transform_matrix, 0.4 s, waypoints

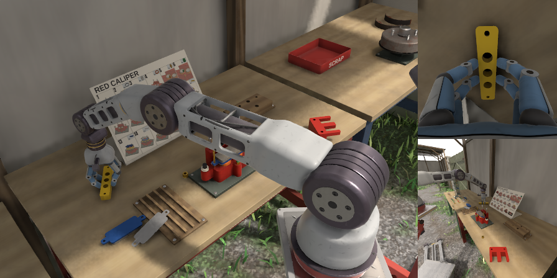R 821 -445 843, 1 0 -100, 99 13 1, 29, tips 18 -22 147, 18 23 147, -18 23 147, -18 -23 147. Base. Camera 420 529 1752, 4 -79 -61, -100 -1 -5
matrix: -0.135 0.991 0.007 0.821 0.991 0.135 0.000 -0.445 -0.001 0.006 -1.000 0.843; gripper: 0.029; thumb: 0.018 -0.022 0.147; index: 0.018 0.023 0.147; middle: -0.018 0.023 0.147; ring: -0.018 -0.023 0.147
base: 0.000 0.000 0.000

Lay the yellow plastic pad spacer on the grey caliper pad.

matrix: -0.135 0.991 0.007 0.821 0.991 0.135 0.000 -0.445 -0.001 0.006 -1.000 0.842; gripper: 0.011; thumb: 0.018 0.001 0.137; index: 0.018 -0.011 0.131; middle: -0.018 -0.011 0.131; ring: -0.018 0.011 0.131
